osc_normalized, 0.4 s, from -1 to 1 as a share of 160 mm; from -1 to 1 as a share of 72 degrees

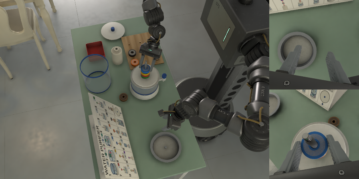R 498 9 934, 39 50 -77, 79 -61 0, 50. L 497 348 942, 32 -13 -94, -38 -92 0, 50. Camera 750 748 2077, -12 -47 -87, -97 25 0

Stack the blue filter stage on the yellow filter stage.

[-0.001, 0.000, -0.025, 0.000, 0.000, 0.000, -0.17, 0.000, 0.000, 0.000, 0.000, 0.000, 0.000, 0.08]
